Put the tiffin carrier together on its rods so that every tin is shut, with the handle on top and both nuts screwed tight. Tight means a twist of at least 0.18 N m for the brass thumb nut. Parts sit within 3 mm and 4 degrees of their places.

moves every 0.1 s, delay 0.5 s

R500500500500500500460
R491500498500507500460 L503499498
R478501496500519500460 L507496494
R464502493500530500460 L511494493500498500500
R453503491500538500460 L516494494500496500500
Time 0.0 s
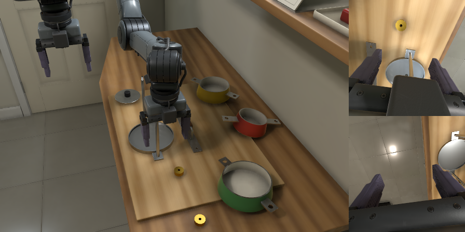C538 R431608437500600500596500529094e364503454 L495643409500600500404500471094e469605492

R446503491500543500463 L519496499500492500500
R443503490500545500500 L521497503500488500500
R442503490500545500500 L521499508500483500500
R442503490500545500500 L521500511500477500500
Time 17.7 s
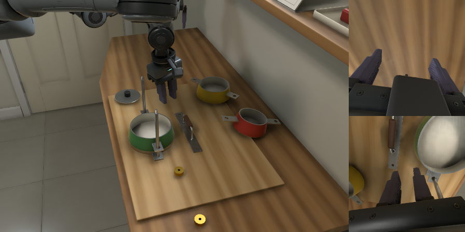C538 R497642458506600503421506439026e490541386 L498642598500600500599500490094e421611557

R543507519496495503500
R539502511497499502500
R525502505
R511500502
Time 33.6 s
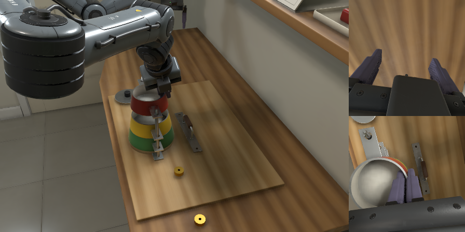C538 R494629440507590544596482522007e459549344 L498642598500600500599500489094e421611557

R500511499e502502501
R500507499
hold
hold
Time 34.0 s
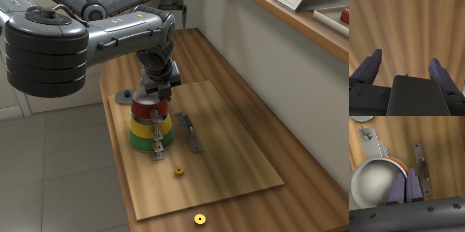C538 R494632440507590544596482522007e460549345 L498642598500600500599500489094e421611557

hold
R500501501500500500519
hold
hold
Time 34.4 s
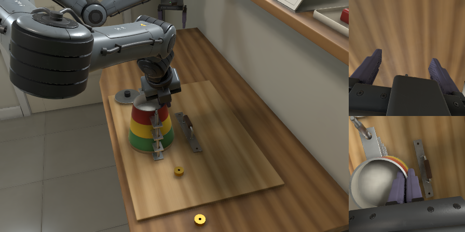C538 R494637440508590544596481521007e460550345 L498642598500600500599500489094e421611557

hold
hold
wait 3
R499492496
R498484493
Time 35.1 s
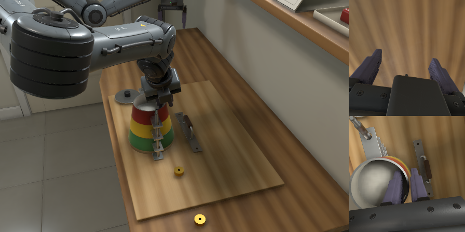C538 R494637440508590544596481521026e461550345 L498642598500600500599500489094e421611557

R499480499499500500500
R501479510497500501500
R501481527495500502500
R502485541493500501514
R497490550491500501500e552477556
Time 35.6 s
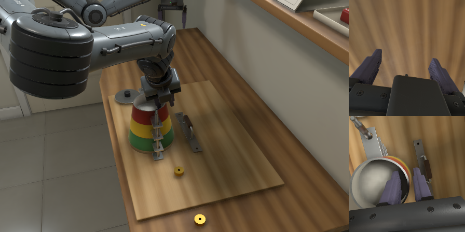C538 R494636440508590544596481521026e460550345 L498642598500600500599500489094e421611557

R490495553490500502500
R480502548490500502500
R470510542491499502500
R464520536491499502500
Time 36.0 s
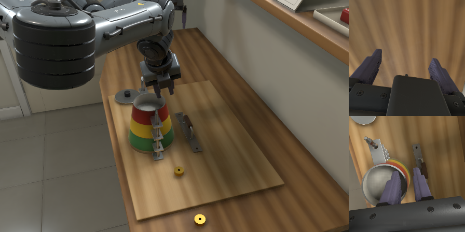C538 R494627444506591540596484522026e465546349 L498642598500600500599500489094e421611557

R463529532491499502500
R462535529491499501500e513512571
R463537527491499501500
R466536525492499501500
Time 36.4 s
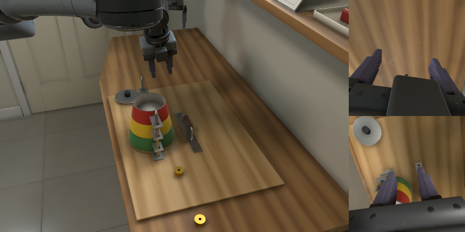C538 R489625466504596526596489524040e485538377 L498642598500600500599500490094e421612557

R470534522493499501500
R478528515494499501500
R487521509
R495511504499500500500
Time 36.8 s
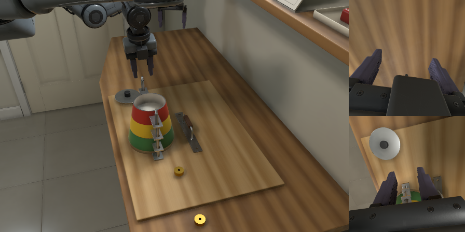C538 R473637481502599512596495527040e494541407 L498642598500600500599500490094e421612557

hold
hold
R500505500
R500511500
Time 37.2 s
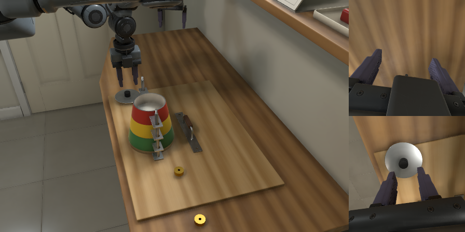C538 R460651490500600501596500528040e492551432 L498642598500600500599500489094e421612557

R500515500
R500516500
R499513500
R500510500
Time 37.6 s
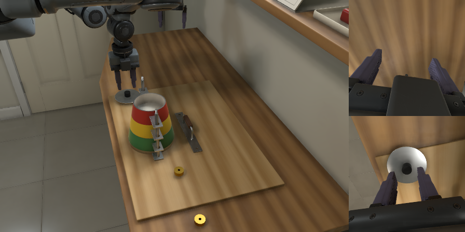C538 R458654491500600500596500528040e492553434 L498642598500600500599500489094e421612557

hold
hold
R500500500
R500500500500500500460
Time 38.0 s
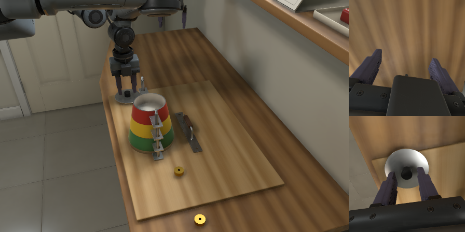C538 R458660491500600500596500528040e491557435 L498642598500600500599500489094e421612557

hold
hold
hold
hold
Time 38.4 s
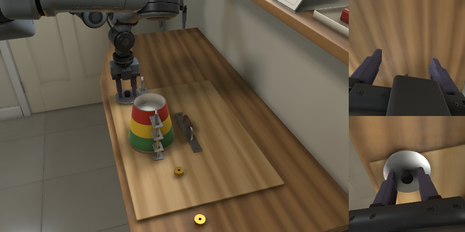C538 R458663491500600500596500528040e491559435 L498642598500600500599500489094e421612557

hold
hold
hold
R501493499
R501483497
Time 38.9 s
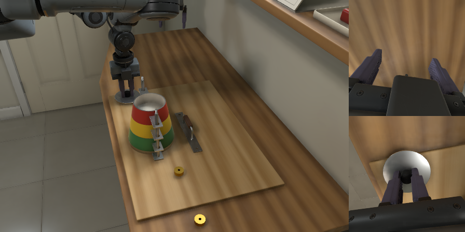C538 R458663491500600500596500528021e491559435 L498642598500600500599500489094e421612557

R503471493
R505461489
R507452485
R508448483e501453477
R509448480e497446474
R510449477e494452468
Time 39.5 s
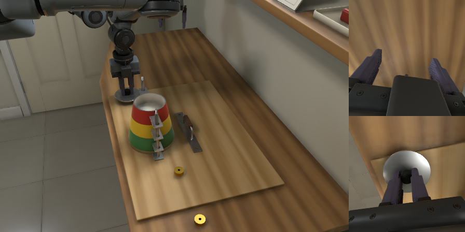C538 R458659490500600500596500528020e492556434 L498642598500600500599500489094e421612557

R512454471e490454460
R515458466e487461452
R517461462e485473446
R518465459e482480444
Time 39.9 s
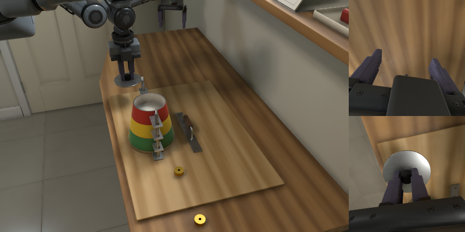C538 R461639484500600501596500528020e493541425 L498642598500600500599500489094e421612557

R518476459499500501500e479481449
R518489460e481490455
R517507461e488508460
R517523463500500500500e493521465
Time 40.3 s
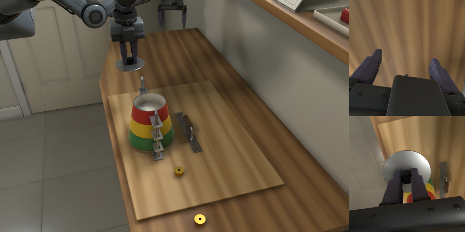C538 R467618472500600501596500528020e489521407 L498642598500600500599500489094e421612557

R515533466e495524470
R513534470
R509529478
R505521487e499518489
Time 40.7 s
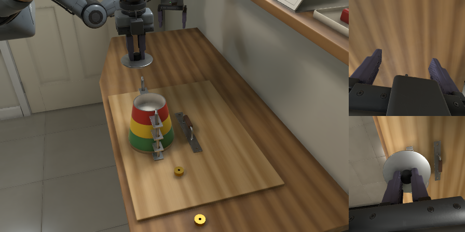C538 R475608454499600500596501528020e481514384 L498642598500600500599500489094e421612557

R503510495
R501502499
hold
hold
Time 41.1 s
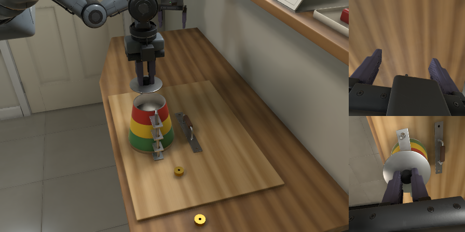C538 R482620439499600500596501529020e479524371 L498642598500600500599500489094e421611557

R500501500
R500503500
R499505500
R499506501
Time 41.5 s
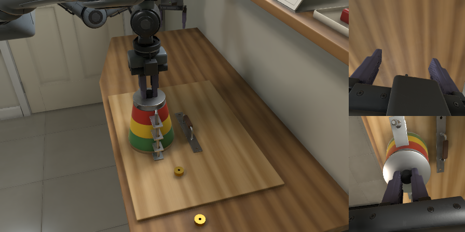C538 R483626436499600500596501529020e478529368 L498642598500600500599500489094e421612557

R500507501
R501506500
R500503500
R500501500
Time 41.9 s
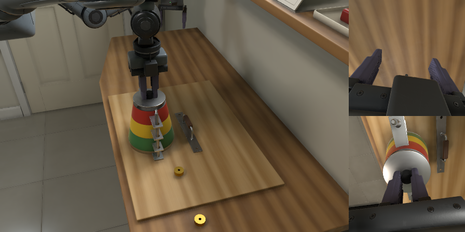C538 R483627435499600500596501528020e478529368 L498642598500600500599500489094e421612557

hold
hold
R500501500500500500515
R500501500500500500514
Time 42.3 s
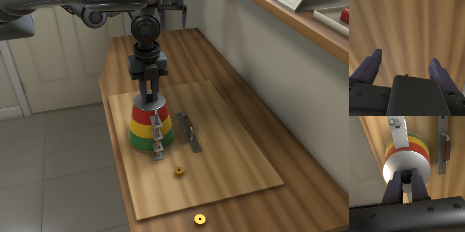C538 R483630436499600500596501529020e479531369 L498642598500600500599500489094e421612557

hold
hold
R500500500
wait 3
R500492500
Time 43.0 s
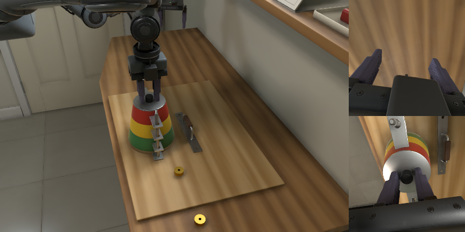C538 R483630436500600500596500528034e479531369 L498642598500600500599500489094e421612557

R501484500
R508479500
R516478500
R528485501
R536495502e504494509
R538509505
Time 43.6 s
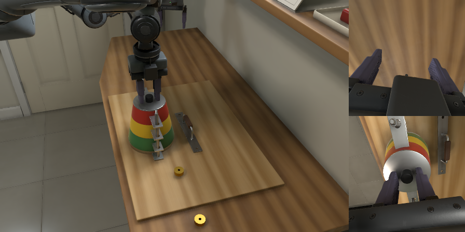C538 R483629436500600500596500528034e479530369 L498642598500600500599500489094e421612557

R537521509
R530533512
R522541513500499499500
R515545511
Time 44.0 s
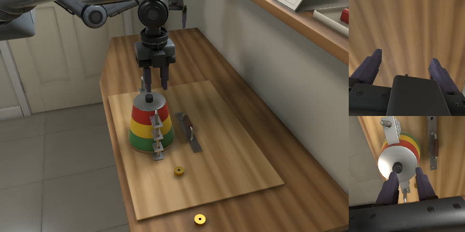C538 R490620436500600500596500528034e478527368 L498642598500600500599500489094e421612557

R510545509
R506536506
R503525503
R501513501
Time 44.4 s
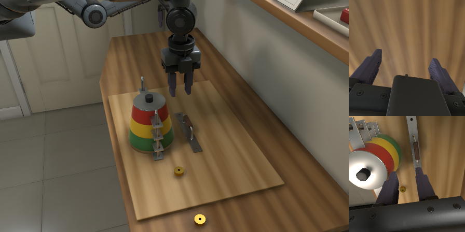C538 R506628440499600500596501528034e483529377 L498642598500600500599500489094e421612557

hold
hold
R500500500
R500501500
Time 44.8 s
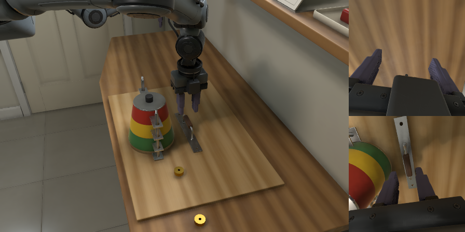C538 R511647444499600500596501529034e489539385 L498642598500600500599500489094e421612557

R500506500
R500511500
R499516500500501500500
R499517501e502514502
R500514501e501516499 Le500500500
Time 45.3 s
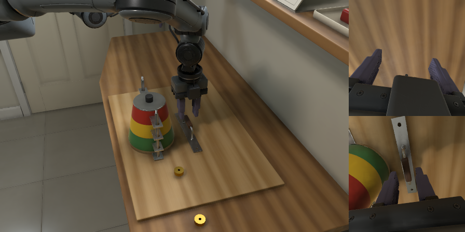C538 R511650444500600500596500529034e489541386 L498642598500600500599500489094e421612557

R500511500e500513497
R500506499
hold
hold
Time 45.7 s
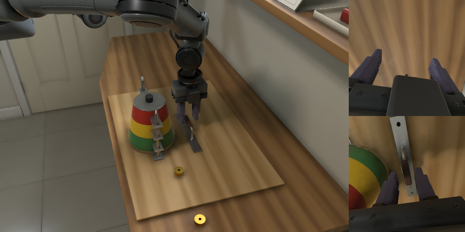C538 R511654444500600500596500529034e490543387 L498642598500600500599500489094e421612557

R500500500500500500466
hold
hold
hold
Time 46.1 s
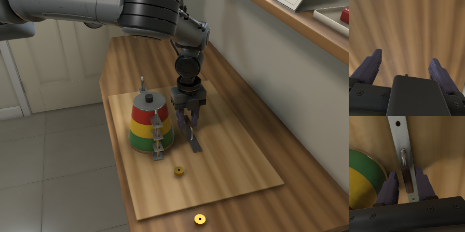C538 R511659444500600500596500528034e490549386 L498642598500600500599500489094e421612557

hold
hold
hold
hold
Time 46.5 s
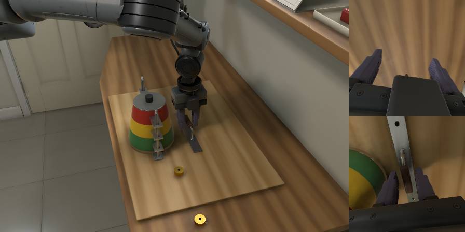C538 R511659444500600500596500528027e490549387 L498642598500600500599500489094e421612557

R499492500
R498482500
R496469499
R492458497
R489448497
R487444496
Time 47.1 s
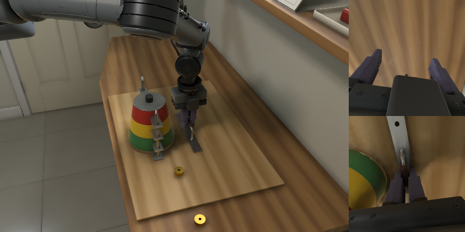C538 R511659444500600500596500528013e490549387 L498642598500600500599500489094e421612557

R483444495e487471484
R478446494e485465487
R472452492e483468487
R466461490e480470485
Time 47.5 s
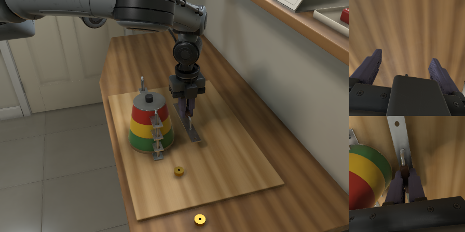C538 R509646444500600500596500528013e488542382 L498642598500600500599500489094e421612557

R464477490e483481485
R466492490e488494486
R475506493
R486512496
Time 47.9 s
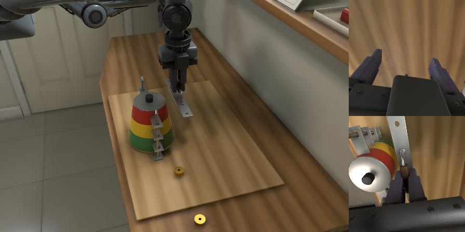C538 R502622441501600500596499528013e482529375 L498642598500600500599500489094e421612557

R494509498
hold
R499500500
hold
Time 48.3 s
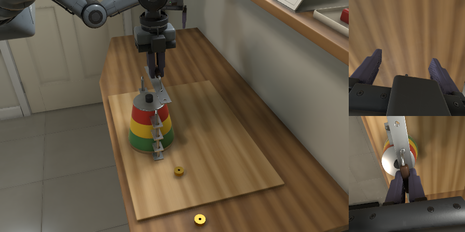C538 R487611437501600500596499528013e475521368 L498642598500600500599500489094e421612557

hold
R501501500
R501502500
R500503500
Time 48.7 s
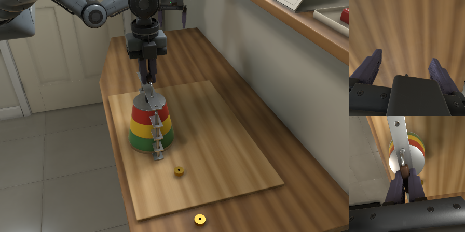C538 R483615436500600500596500528013e475523367 L498642598500600500599500489094e421612557

R500503500
R500504500
R500504500
hold
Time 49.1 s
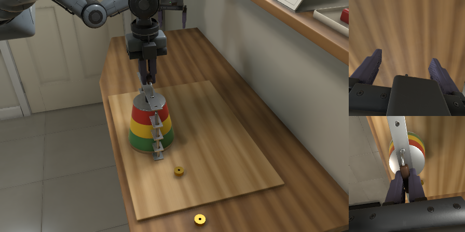C538 R483615436500600500596500528013e475523367 L498642598500600500599500489094e421612557

hold
hold
R500502500
R500504500
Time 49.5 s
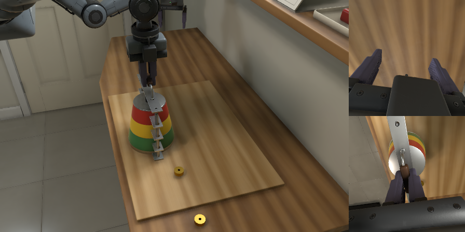C538 R483617436500600500596500528013e476524367 L498642598500600500599500489094e421612557

R500504500
R500504500
hold
hold
R500500500501500500521
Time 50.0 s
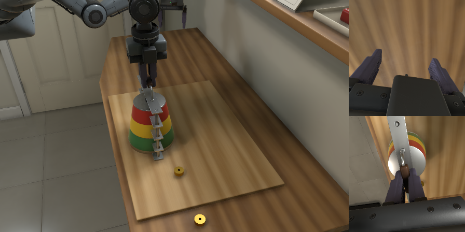C538 R483618436500600500596500528013e476524367 L498642598500600500599500489094e421612557

hold
hold
hold
hold
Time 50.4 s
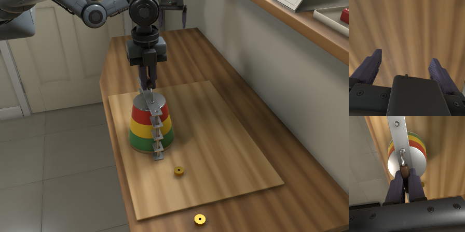C538 R483619436500600500596500528013e477525367 L498642598500600500599500489094e421612557

hold
hold
hold
R500492500
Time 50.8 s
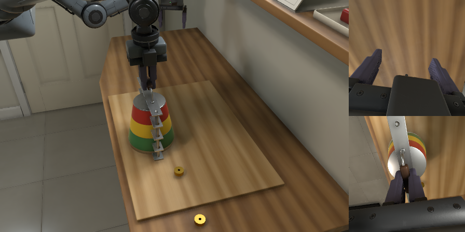C538 R483619436500600500596500528017e476525367 L498642598500600500599500489094e421612557

R501484499
R504479495
R507478489500500501508
R513483476
R519490466499500500500e480505474
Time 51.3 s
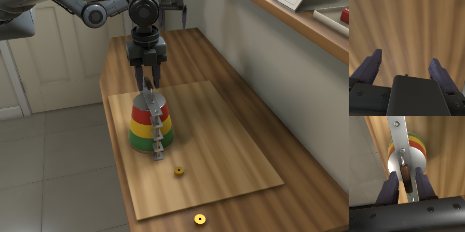C538 R483619436500600501596500528034e476526367 L498642598500600500599500489094e421612557

R521499462
R521508463
R518519467
R517529470
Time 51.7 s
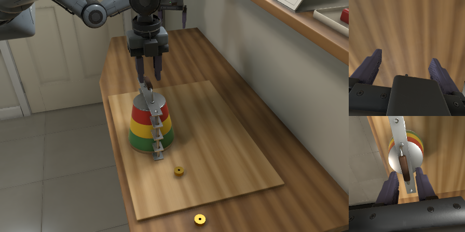C538 R485611433500600501596500528034e473523363 L498642598500600500599500489094e421612557

R515539474
R513547477
R510552482
R508554486e504520500
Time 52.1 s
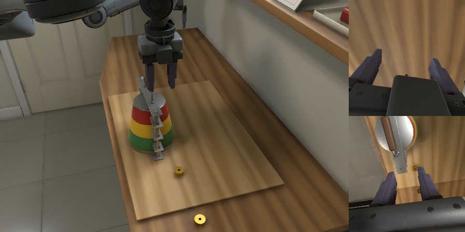C538 R494610418499600501596501528042e465529352 L498642598500600500599500489094e421612557

R506553489e505523501
R505548491e505523502
R504538494500499499500e505518503
R502526497e504513503
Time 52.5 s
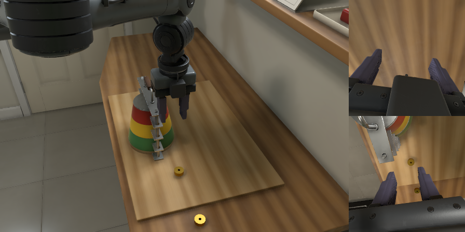C538 R500626406499600500596501529042e462537348 L498642598500600500599500489094e421612557

R501513500500500499500e502508502
hold
hold
hold
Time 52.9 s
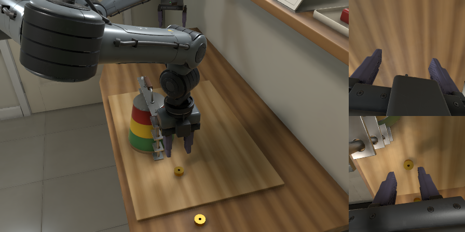C538 R503649400499600500596501528042e464547348 L498642598500600500599500489094e421611557

R500505500
R501511500
R500515500
R500516500
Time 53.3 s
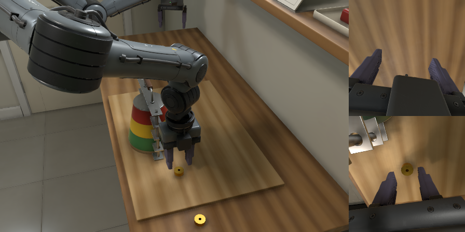C538 R504656400500600499596501529042e465550349 L498642598500600500599500489094e421612557

R500513500
R500509500
R500505499
R500502500
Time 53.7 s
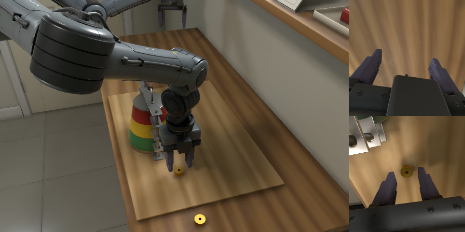C538 R504659400500600500596500529042e466551350 L498642598500600500599500489094e421612557

hold
R500500500501500500460
R500500500501500500460
R500500500500500500460
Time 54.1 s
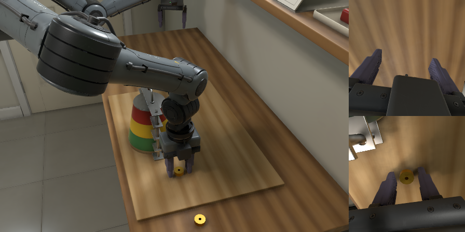C538 R504665399500600500596500529042e468553351 L498642598500600500599500489094e421612557

hold
R500500500500500500473
hold
hold
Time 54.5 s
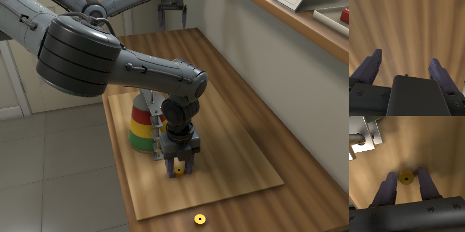C538 R504665399500600500596500529042e468553351 L498642598500600500599500489094e421612557

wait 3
R499492500
R499483501
R498470503
R496459505
R494451507
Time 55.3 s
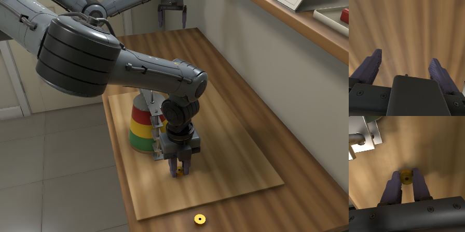C538 R504665399500600500596500529024e467553351 L498642598500600500599500489094e421612557

R493446508
R491444510e494485496
R490446511499501500500e497484498
R488453513e500479502
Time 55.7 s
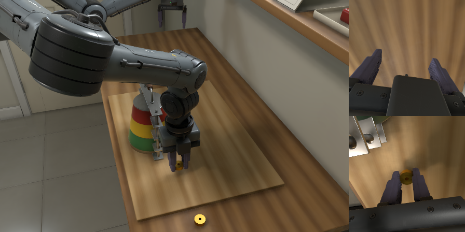C538 R503657400500600500596500529024e465551349 L498642598500600500599500489094e421612557

R487461515e501471504
R485473516e503474507
R483489517e505485507
R484504516e507493507
